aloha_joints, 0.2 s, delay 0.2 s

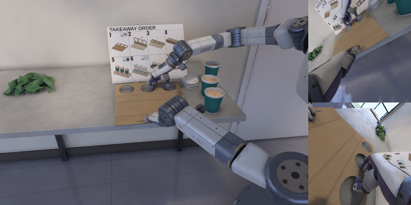R joints 52 64 -60 97 50 -55 28, 602 -387 778, 4 -14 -99, 99 11 2, 16, tips 17 24 107, 18 67 108, 6 44 63, -10 41 57, -22 41 52. L joints 60 14 -68 73 74 -57 -26, 592 -64 744, 3 -4 -100, -28 96 -5, 30, tips 56 -104 75, 27 -144 97, 5 -153 102, -17 -145 98, -39 -120 89. Torso joints 585. Base. Camera 640 563 1279, -2 -85 -52, -100 2 0
[1.046, 0.249, -1.186, 1.276, 1.293, -0.987, -0.459, 0.31, 0.056, -0.104, 0.075, 0.027, -0.144, 0.097, 0.005, -0.153, 0.102, -0.017, -0.145, 0.098, -0.039, -0.120, 0.089, 0.909, 1.125, -1.052, 1.693, 0.866, -0.959, 0.492, 0.17, 0.017, 0.024, 0.107, 0.018, 0.067, 0.108, 0.006, 0.044, 0.063, -0.010, 0.041, 0.057, -0.022, 0.041, 0.052, 0.585, 0.000, 0.000, 0.000]

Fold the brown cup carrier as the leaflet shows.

[1.056, 0.233, -1.204, 1.244, 1.287, -1.019, -0.452, 0.16, 0.055, -0.104, 0.075, 0.027, -0.144, 0.097, 0.005, -0.136, 0.117, -0.018, -0.145, 0.098, -0.040, -0.123, 0.085, 1.037, 1.068, -1.124, 1.825, 0.623, -1.250, 0.554, 0.01, 0.017, 0.027, 0.106, 0.019, 0.061, 0.106, 0.006, 0.045, 0.063, -0.011, 0.043, 0.055, -0.022, 0.042, 0.051, 0.585, 0.000, 0.000, 0.000]
